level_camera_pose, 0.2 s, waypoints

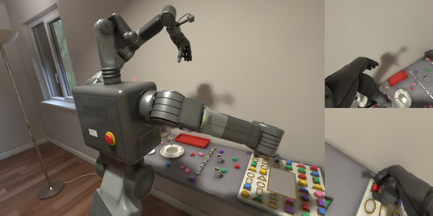R 496 576 835, 0 100 0, 64 0 77, 22, tips 15 26 125, 24 64 126, 6 63 124, -10 42 56, -22 42 51. L 116 17 900, 0 100 0, -58 0 -81, 96, tips 15 12 123, 21 -106 124, 4 -106 125, -13 -107 122, -28 -104 102. Base. Camera 608, -3 29 96, 100 9 0
R624644459500600500564500577022t500500500i500500500m500500500r500500500l500500500 L529504475500600500442500419096t500500500i500500500m500500500r500500500l500500500 B500500500

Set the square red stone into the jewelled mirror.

R624644459500600500564500577038t500493500i500510500m500512501r500500504l500499503
